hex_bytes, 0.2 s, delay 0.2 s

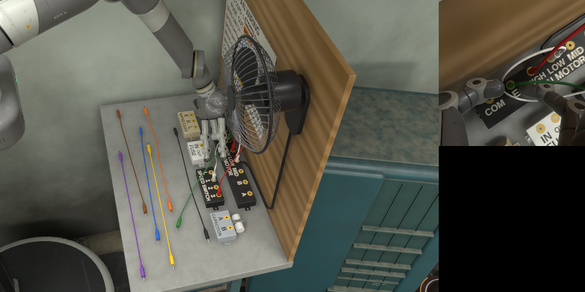R 114 1153 1136, 47 86 -17, -35 0 -94, 20, tips 0 -22 157, 30 124 157, 0 21 160, -30 124 157. Base. Camera 1211, 5 73 68, 100 -7 0

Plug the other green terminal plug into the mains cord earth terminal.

87F8AF6F2800800800DE1800800800800800800800800800800800800800800800
